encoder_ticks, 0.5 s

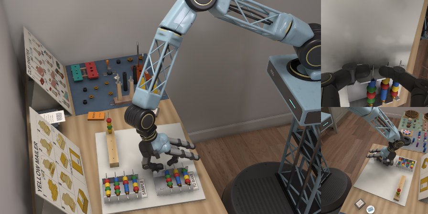R joints 9 60 33 95 -29 54 -146, 649 164 39, -34 0 -94, -94 -4 34, 15, tips 0 -20 158, 30 125 157, 0 18 160, -30 125 157. Torso joints 584. Camera 841 1237 1228, -12 -76 -63, -99 16 0
2153,2736,2418,3128,1713,2665,382,15,0,-20,158,30,125,157,0,18,160,-30,125,157,584

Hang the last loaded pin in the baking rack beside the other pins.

2094,2710,2372,3088,1680,2752,426,15,0,-20,158,30,124,157,0,18,160,-30,125,157,584
